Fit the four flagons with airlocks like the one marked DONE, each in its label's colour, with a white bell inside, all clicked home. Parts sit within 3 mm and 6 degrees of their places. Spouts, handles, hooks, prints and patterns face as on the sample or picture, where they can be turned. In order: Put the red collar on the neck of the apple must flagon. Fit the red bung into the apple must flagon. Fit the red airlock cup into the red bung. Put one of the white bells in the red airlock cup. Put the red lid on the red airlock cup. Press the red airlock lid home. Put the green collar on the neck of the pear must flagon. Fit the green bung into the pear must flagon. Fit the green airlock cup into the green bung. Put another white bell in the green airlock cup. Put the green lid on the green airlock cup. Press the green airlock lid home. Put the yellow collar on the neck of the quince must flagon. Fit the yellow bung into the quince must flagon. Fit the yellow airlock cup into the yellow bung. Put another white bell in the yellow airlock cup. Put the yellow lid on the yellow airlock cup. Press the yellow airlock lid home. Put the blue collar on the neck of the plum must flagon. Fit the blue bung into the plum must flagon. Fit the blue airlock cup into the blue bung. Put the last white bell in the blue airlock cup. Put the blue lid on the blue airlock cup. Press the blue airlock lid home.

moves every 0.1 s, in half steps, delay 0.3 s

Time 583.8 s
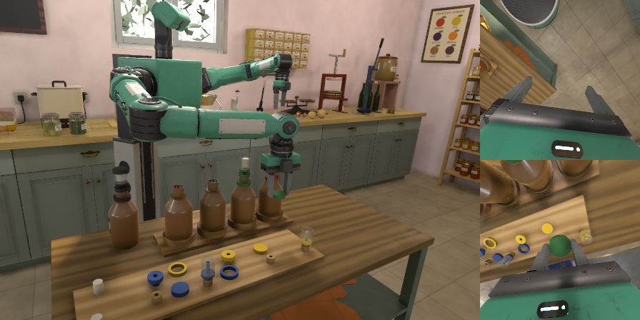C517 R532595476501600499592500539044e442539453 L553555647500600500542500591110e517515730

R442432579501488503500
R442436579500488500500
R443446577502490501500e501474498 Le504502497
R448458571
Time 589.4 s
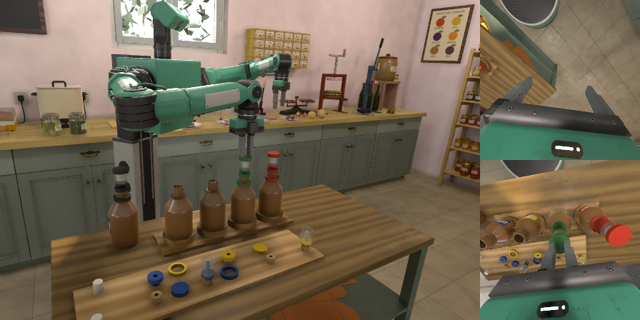C517 R510580508501600499586500552018e438534451 L552555647500600500542500591110e517515730

R497522501500500500500
R497512501
R497506501
R497500501501500498500
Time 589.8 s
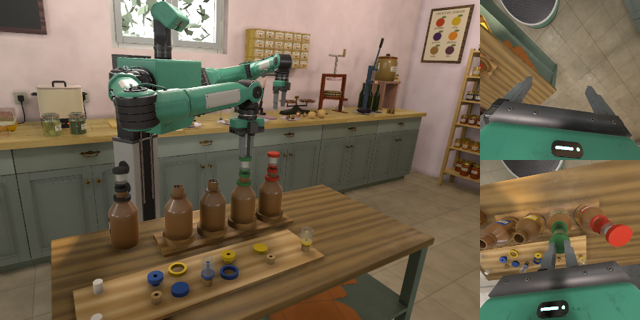C517 R510580508500600499586500552018e438534451 L553555647500600500542500591110e517515730

R497488501
R495472497
R487456485
R475454468498502499540e469472485
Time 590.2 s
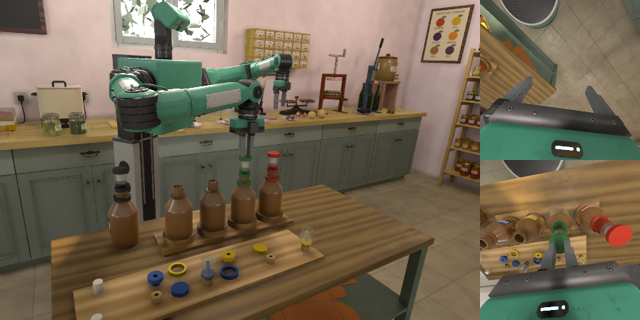C517 R510579508500600499586500552018e438533451 L553555646500600500541500591110e517515730

R459480442500506500540 Le501494498
R448510424500508500540
R443534415500510500528
R443548415500510500500
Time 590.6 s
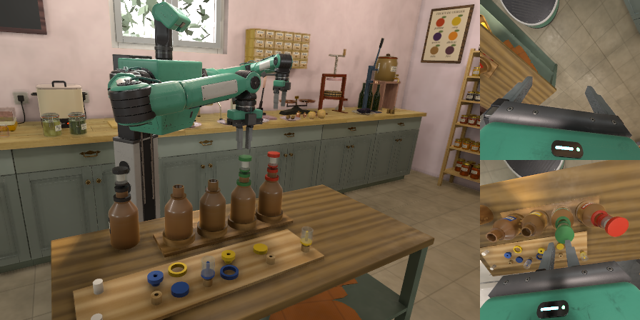C517 R506572502501600499587500550043e431529448 L553555647500600500542500591110e516515730

R446554419500512500500
R447556421500512500500
R449560422500512500500
R448562424500514500500
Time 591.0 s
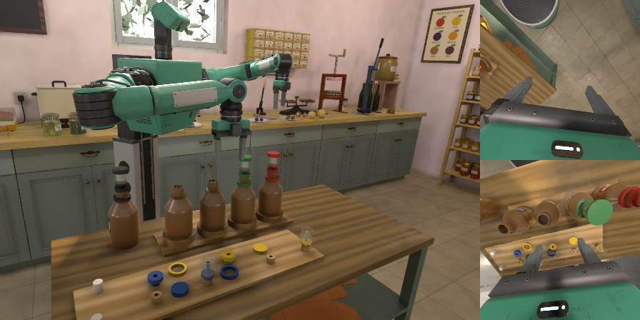C517 R494581484501600499590500543071e411532443 L553555646500600500542500591110e516514730

R450562425499514502500
R451564426499512502500
R452566428500512500500
R452568428500512500500
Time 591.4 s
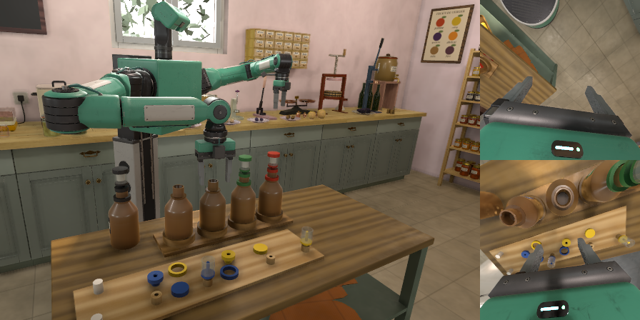C517 R484594467500600499594500535071e394535443 L553555646500600500542500591110e516514730

R453570431500512500500
R456574434500512500500
R458576435500510500500
R461578439500508500500
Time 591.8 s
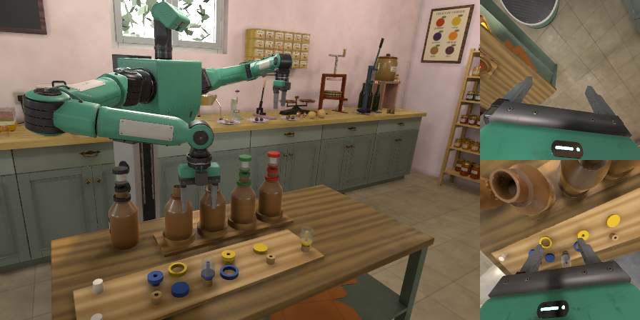C517 R474609452500600499596501526071e383536444 L553555646500600500542500591110e516514730

R466576450498506499500
R475572464e504508500
R485558480e514506498
R493540492500500500500e512510499
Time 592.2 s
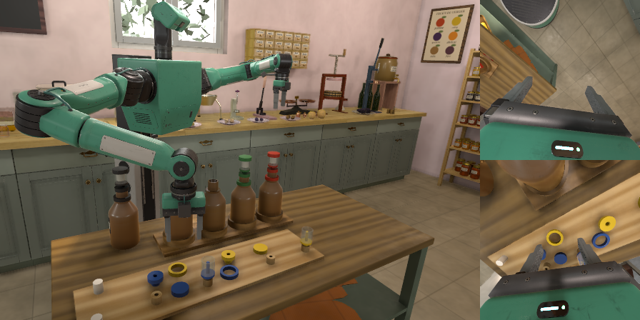C517 R465626439499600499598501520071e378538445 L553555646500600500542500591110e516514730

R496522498e512510499
R497512501
hold
R499502502
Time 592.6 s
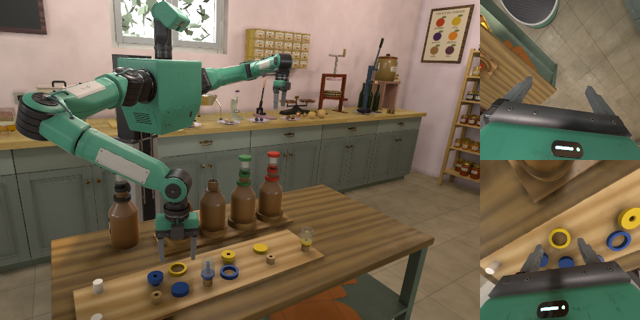C517 R463635436499600499598501520071e380540445 L553555646500600500542500591110e517514730

hold
hold
hold
R497512501
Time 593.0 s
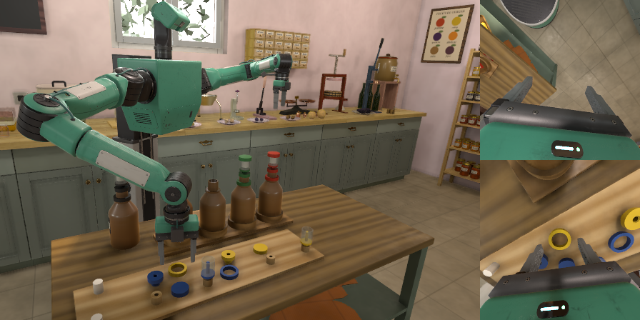C517 R463636436499600499598501520071e380540445 L553555646500600500542500591110e516514730

R496526503
R498530504
R500524500
R500516500
R499508502
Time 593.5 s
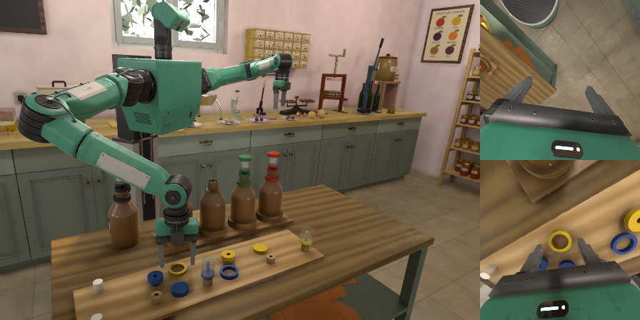C517 R463640436499600499598501520071e382541445 L553555646500600500542500591110e516514730

R499502502
hold
hold
R499498502500500500460
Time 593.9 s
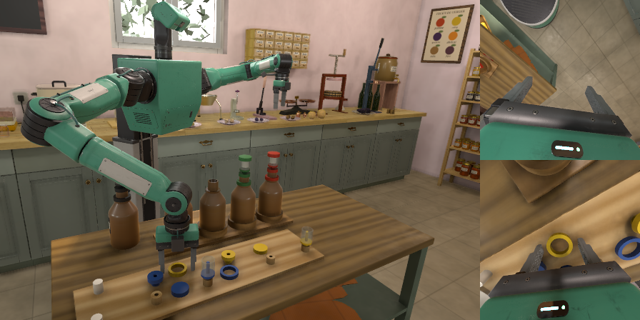C517 R463643436499600499598501520071e383542445 L553555646500600500542500591110e516514730

R499498502500500500460
R499498502500500500460
R499498502500500500490
R499498502500500500490
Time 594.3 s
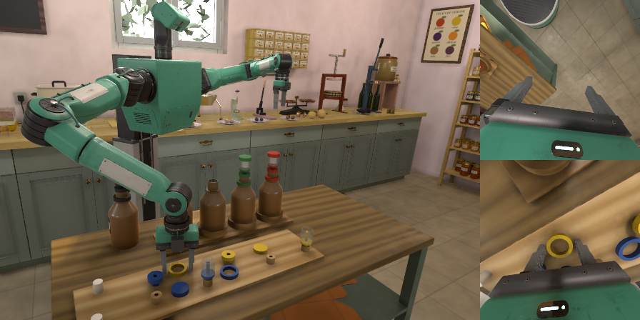C517 R463644436499600499598501520049e383542445 L553555646500600500542500591110e516514730

R498496499501500498490
R498486499
R497474501
R501452507
R503426517497496501500
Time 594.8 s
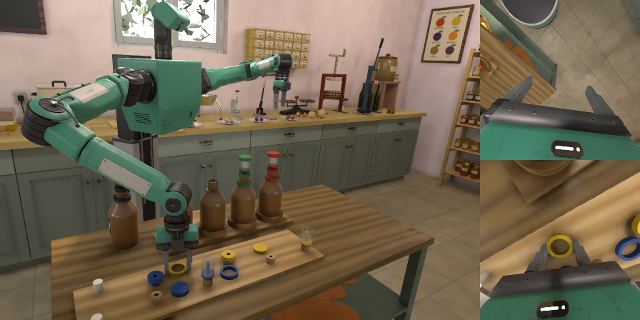C517 R463643436500600500598500520049e382542445 L553555646500600500542500591110e516514730

R509408533499492502500
R516404550500488500500
R521408563500484500500
R523416573500482500500
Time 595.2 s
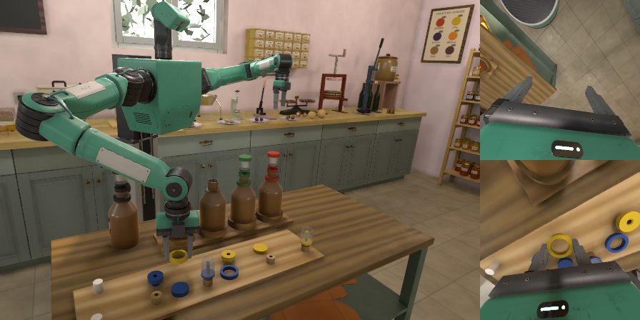C517 R464629439500600499597501523049e379538445 L553555646500600500542500591110e516514730

R526422579502482501500
R527426582502482501500
R528430585500482500500e539490492
R527432586500482500500e550490493
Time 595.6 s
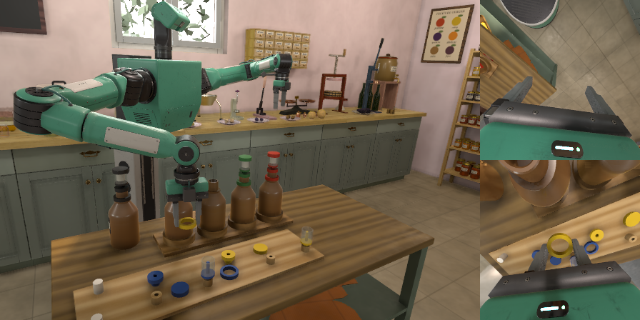C517 R470611454500600499594500534049e379536445 L553555646500600500542500591110e517514730

R530436590500482500500
R531442593502484501500
R530450590502488501500
R528460585500492500500
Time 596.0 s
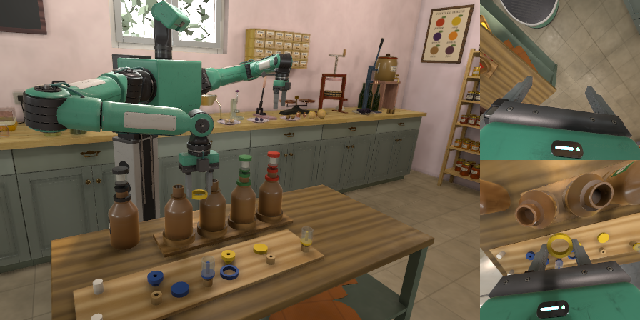C517 R476596472500600499589500546049e388534443 L553555646500600500542500591110e517514730

R520480569
R513502546
R507514523
R502514510
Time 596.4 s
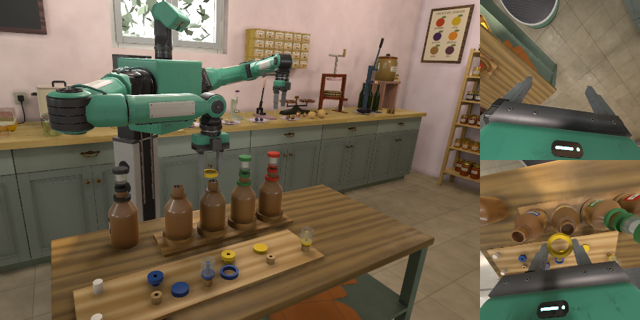C517 R483588490500600499585501552049e403535443 L553555646500600500542500591110e517514730

R499510502
hold
hold
hold
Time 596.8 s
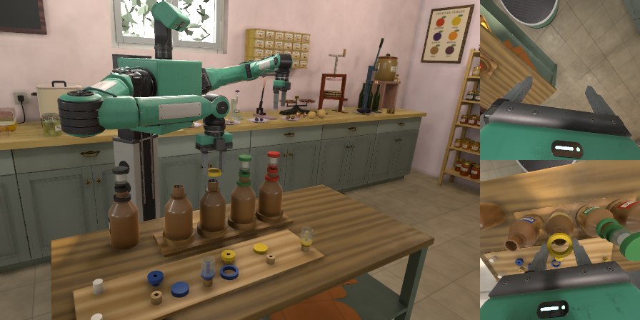C517 R484591493500600499585501552049e406536443 L553555646500600500542500591110e516514730

R497512501
R497522501
R498524499
R498520499
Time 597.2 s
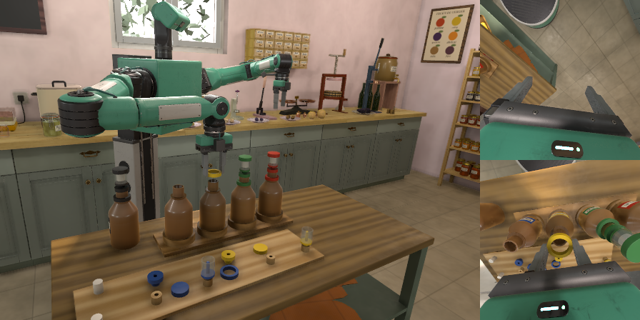C517 R484592493500600499585501552049e406537443 L553555646500600500542500591110e516514730

R497518501
R499516502
hold
hold
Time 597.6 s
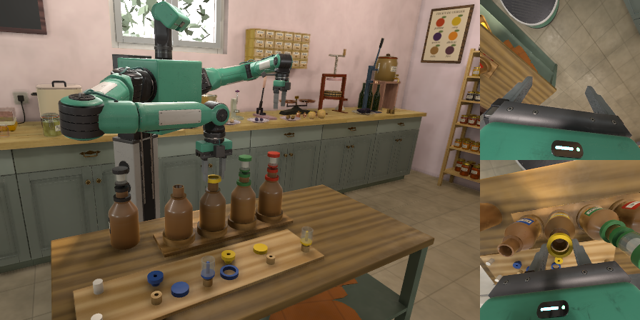C517 R484597493500600499585501552049e406539443 L553555646500600500542500591110e516514730

R498498499
hold
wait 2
R497508501
R496518500
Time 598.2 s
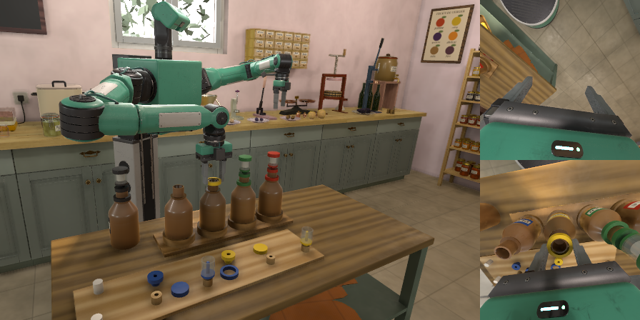C517 R484599493500600499585501552049e406539443 L553555646500600500542500591110e516514730

R496524500
R497522501e503500499
R497516501e506498501
R498510499500500500520e502504501
Re502506501
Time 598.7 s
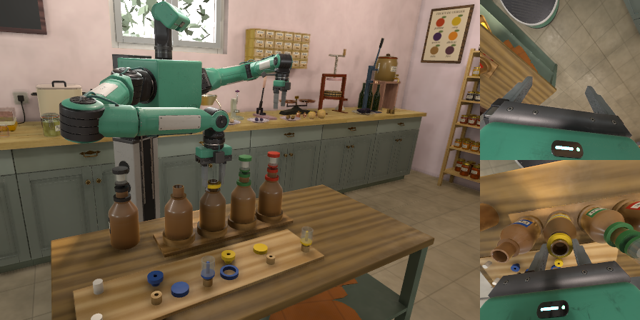C517 R484603493500600499585501552049e406540443 L553555646500600500542500591110e516514730

hold
hold
R499494502
R497476501
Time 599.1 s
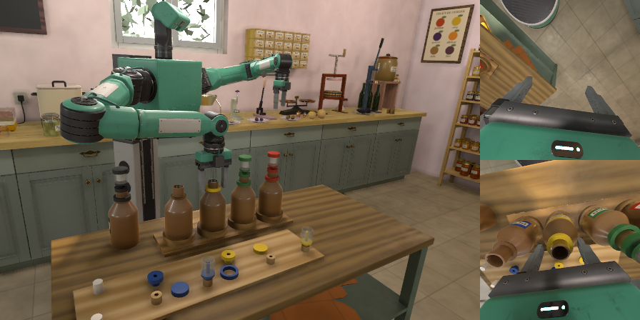C517 R483605493500600499585501552069e406541443 L553555646500600500542500591110e516514730

R498454499
R499438493
R504438482500500500492
R514470458
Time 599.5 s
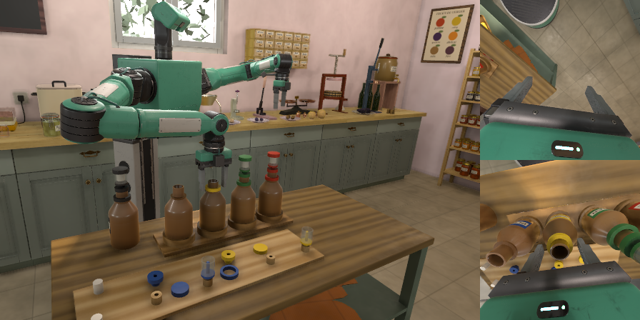C517 R484602493500600499585501552069e405539443 L553555646500600500542500591110e516514730

R524508432
R527542415
R529560412
R528570414
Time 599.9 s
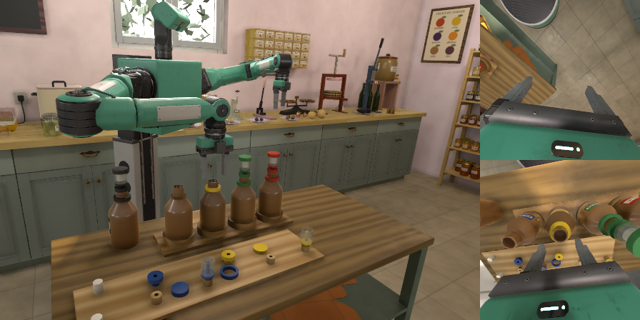C517 R486593487500600499585501552061e404537443 L553555647500600500542500591110e516514730

R528574418e510518503
R527580422e516520503
R527582426e522522504
R522582435
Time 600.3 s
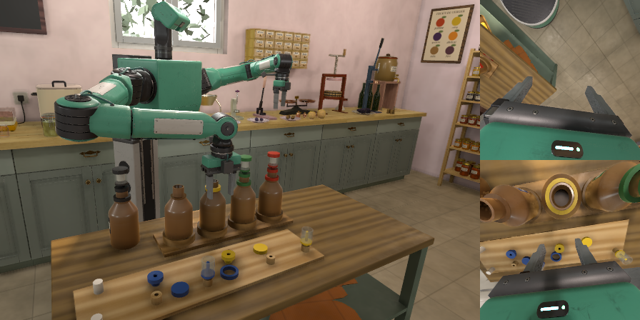C517 R492606468499600500585501552061e404540443 L553555646500600500542500591110e516514730

R519576447
R512562466
R506546483
R501528494
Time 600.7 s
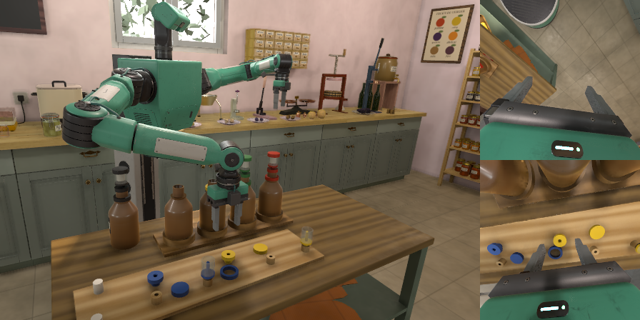C517 R497623453499600500585501552061e408545444 L553555646500600500542500591110e516515730

R500514500
hold
hold
hold
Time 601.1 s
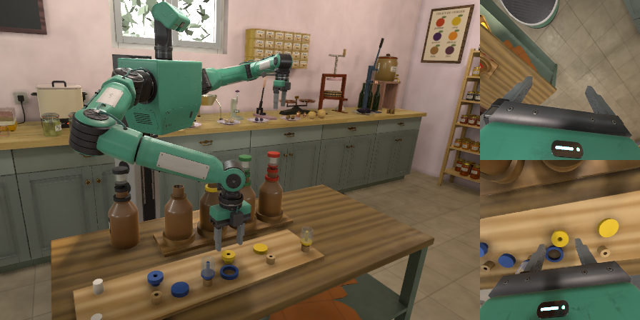C517 R498632449499600499585501552061e410548445 L553555646500600500542500591110e516515730

R497514501
R497528501
R497534501
R497530501501500498500
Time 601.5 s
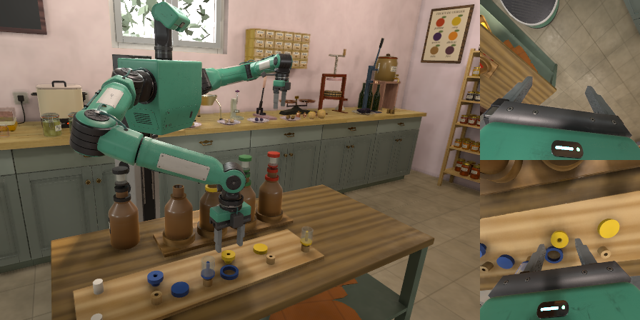C517 R499633449499600499585501552061e410549445 L553555646500600500542500591110e516515730

R497520501
R497510501
R500502500
hold
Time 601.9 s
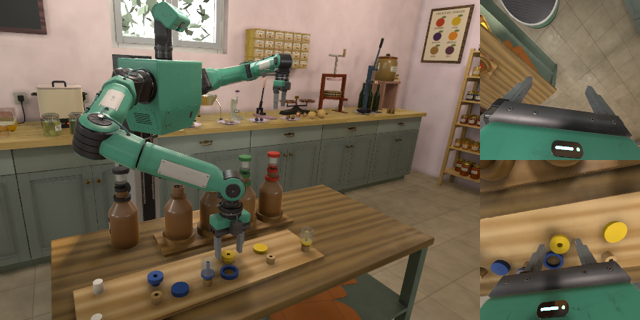C517 R498640450500600499585501552061e411551446 L553555646500600500542500591110e516515730

hold
R497498501500500500460
R497498501500500500460
R497498501500500500460
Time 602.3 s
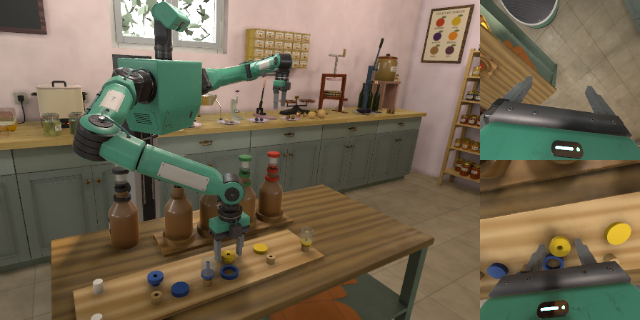C517 R498641449500600499585500552061e411552446 L553555646500600500542500591110e516515730

R499498502500500500461
hold
hold
R498492499
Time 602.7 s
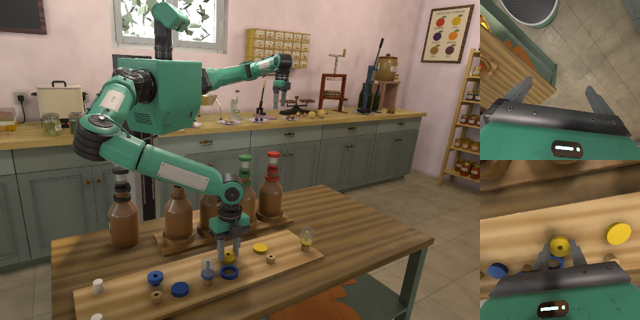C517 R498641450500600499585501552038e411552446 L553555646500600500542500591110e516515730

R497480501
R496462503
R496436509
R491412518
R485400535
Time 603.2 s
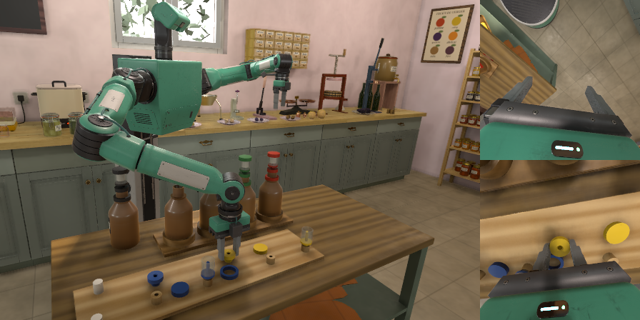C517 R498638450500600499585500552038e410550446 L553555646500600500542500591110e516515730

R480398550e479464492
R477404562e483466494
R474408567e491468496
R473414574
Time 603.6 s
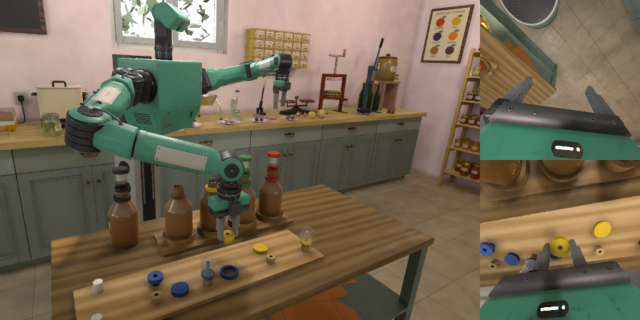C517 R496620455500600499585500552038e405543444 L553555646500600500542500591110e516514730

R471418579
R469422583
R468428585
R470442581
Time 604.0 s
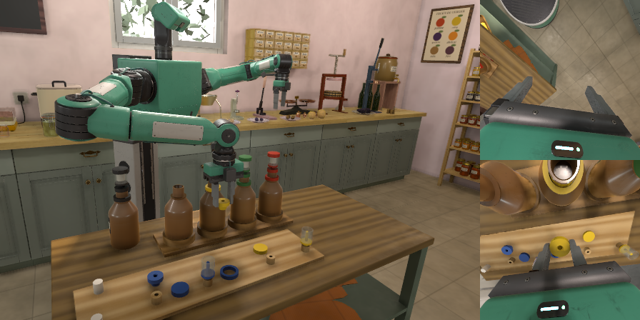C517 R492601469500600499585500552038e402537443 L553555646500600500542500591110e516515730

R473458574
R480486555
R488508534
R494516517
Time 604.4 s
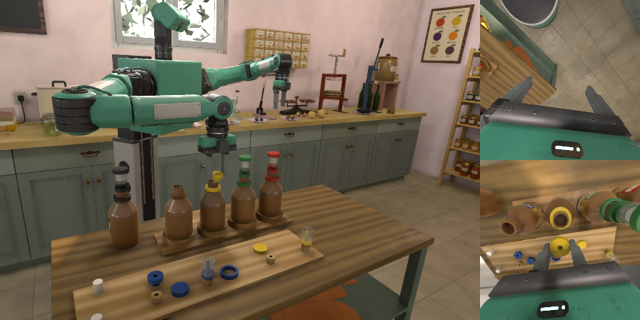C517 R486587487500600499586500552038e404534443 L553555646500600500542500591110e516515730

R497512505
hold
hold
hold
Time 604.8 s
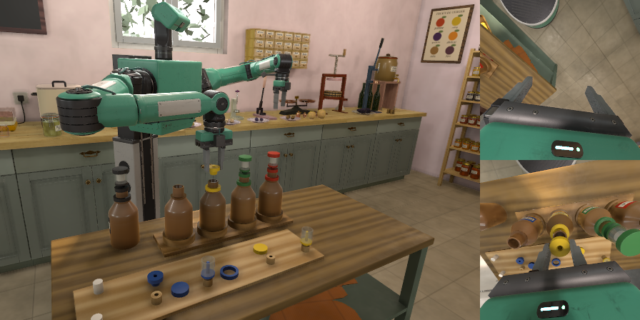C517 R484589493500600500585500552038e406535443 L553555646500600500542500591110e517515730

R498510499
R498522499
R497524501
R497518501
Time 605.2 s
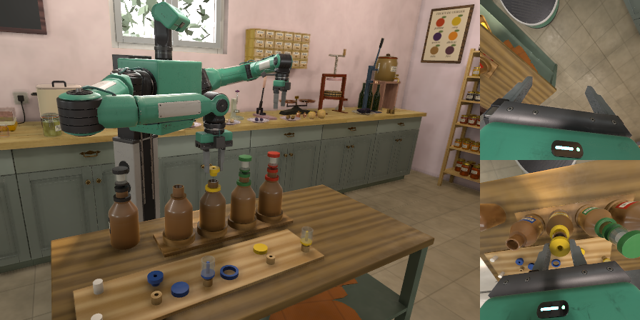C517 R484590493500600500585500552038e405536443 L553555646500600500542500591110e516515730

R497516501
R498516499
R498514499
R497514501
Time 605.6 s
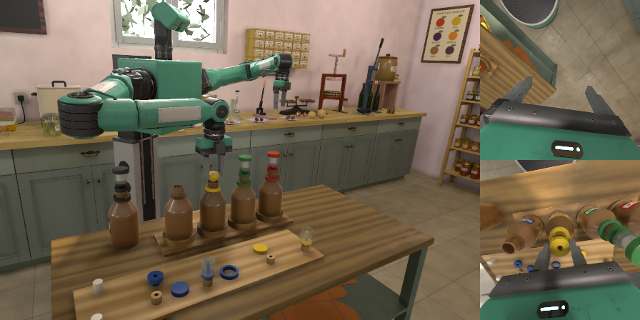C517 R484595493500600500585500552038e405538443 L553555646500600500542500591110e516515730

R497512501
R500508500
hold
hold
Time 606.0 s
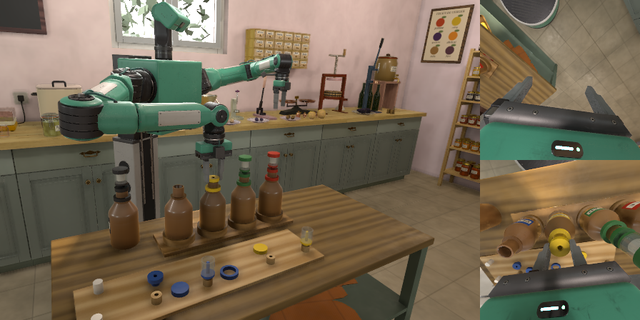C517 R484597493500600500585500552038e405539443 L553555646500600500542500591110e516515730

hold
R498512499
R498518499
R498522499
R498526499
R498528499
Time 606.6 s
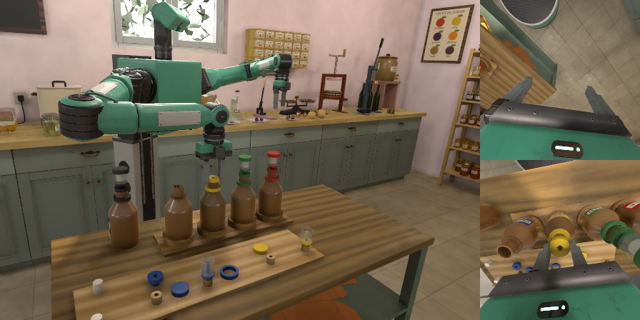C517 R484597493500600500585500552038e405539443 L553555647500600500542500591110e517515730

R498528499
hold
hold
R498520499500500500500
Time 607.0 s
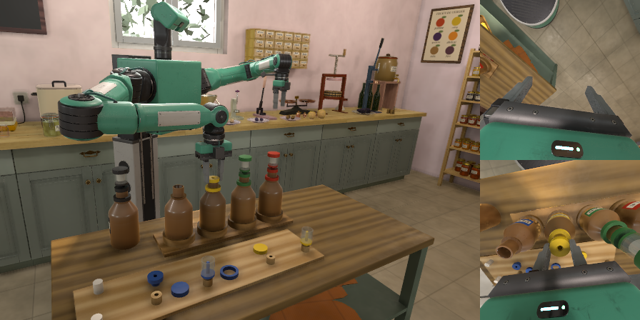C517 R484598493500600499586500552038e405539443 L553555647500600500542500591110e517514730

R497512501e502498501
R497506501e500496500
R497502501500500500519e501494498
Re503498499
R497498501
hold
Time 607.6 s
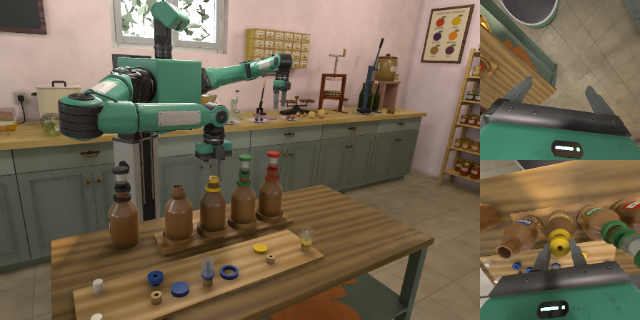C517 R484598493500600500586500552042e405538443 L553555646500600500542500591110e517514730

R496496500
R498484499
R503468499
R515454496
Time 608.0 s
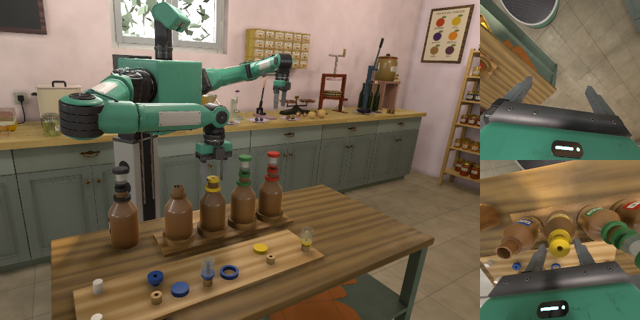C517 R484598493500600500586500552057e405538443 L553555647500600500542500591110e516515730

R532452489
R563468479
R589492472
R602512467
